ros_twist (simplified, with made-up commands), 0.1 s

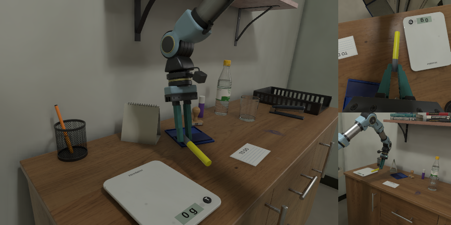R 609 -374 83, -21 17 -96, 61 79 0, 15. Camera 439 144 324, 37 -88 -30, -91 -40 5

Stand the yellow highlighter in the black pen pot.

twist: {linear: {x: 0.056, y: 0.027, z: 0.172}, angular: {x: -0.34, y: -0.50, z: 0.29}}
gripper: {position: 0.000}
